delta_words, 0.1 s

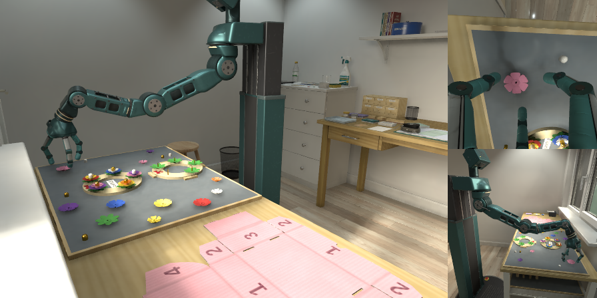R -581 366 1122, 1 100 0, 99 -1 12, 84, tips 0 -51 152, 43 25 152, -44 25 152. Base. Camera 416, 0 28 96, 100 0 0

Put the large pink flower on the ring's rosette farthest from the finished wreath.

R left 10 up 2 near 7 ccw 2 close 18t500510496i490494491m510494492 B500500500
